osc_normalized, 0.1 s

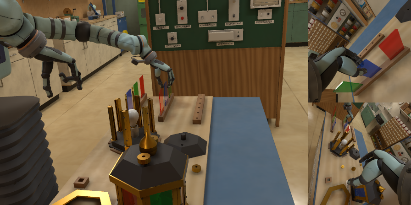R 409 -249 289, 0 0 -100, 80 60 0, 40, tips 13 3 104, 13 75 105, 5 37 62. L 637 271 120, 5 -1 -100, -98 19 -5, 12, tips 13 -27 105, 18 -52 106, 3 -51 106. Base. Camera 665 -912 491, -6 93 -35, 100 4 -8

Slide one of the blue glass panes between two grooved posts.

[0.000, 0.000, 0.000, 0.000, 0.000, 0.000, 0.00, 0.000, 0.000, 0.000, 0.000, 0.000, 0.000, 0.000, 0.000, 0.000, 0.000, 0.000, 0.000, 0.000, 0.000, 0.000, 0.95, 0.000, -0.010, 0.000, 0.000, 0.015, 0.000, 0.000, 0.013, 0.000, 0.000, 0.000, 0.000]
